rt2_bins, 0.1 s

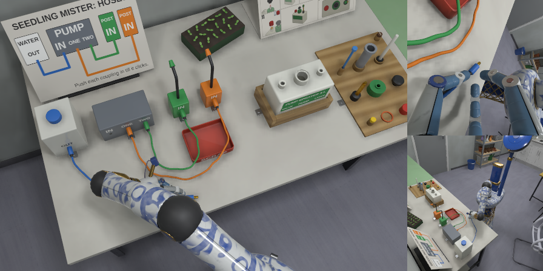R 473 33 45, -40 -65 -65, -91 18 38, 22, tips 0 -19 147, 17 9 147, -16 9 146. Base. Camera 175 170 1242, 32 -25 -91, -58 -81 2

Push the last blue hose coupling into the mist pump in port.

0 128 128 128 128 128 128 215 128 128 128 128 128 128 128 128 128 128 128 128
